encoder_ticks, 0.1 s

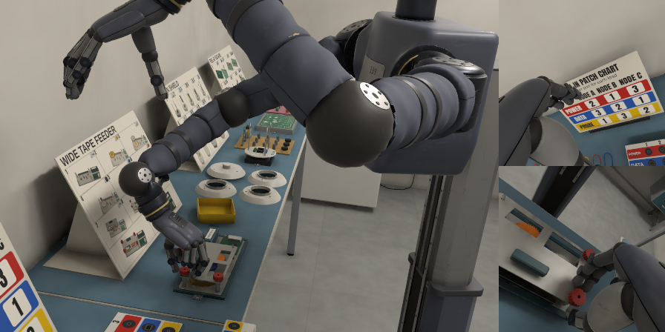R joints 60 10 -87 57 101 -87 -118, 454 -28 50, 0 1 -100, -95 33 0, 25, tips 15 27 124, 23 67 125, 6 67 125, -10 40 66, -21 39 59. L joints 92 51 -58 103 70 -98 44, 560 254 503, 0 0 -100, -100 0 0, 96, tips 15 12 123, 21 -106 124, 4 -106 125, -13 -107 122, -28 -104 102. Torso joints 861. Base. Camera 475 1068 699, -12 -93 -35, -99 10 7
2731,2160,1055,2694,3192,1053,711,25,15,27,124,23,67,125,6,67,125,-10,40,66,-21,39,59,3092,2627,1392,3219,2842,933,2553,96,15,12,123,21,-106,124,4,-106,125,-13,-107,122,-28,-104,102,861,0,0,2048

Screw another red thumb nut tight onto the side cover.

2766,2068,977,2616,3147,945,472,25,15,27,124,23,67,125,6,67,125,-10,40,66,-21,39,59,3093,2626,1392,3218,2842,932,2553,96,15,12,123,21,-106,124,4,-106,125,-13,-107,122,-28,-104,102,861,0,0,2048
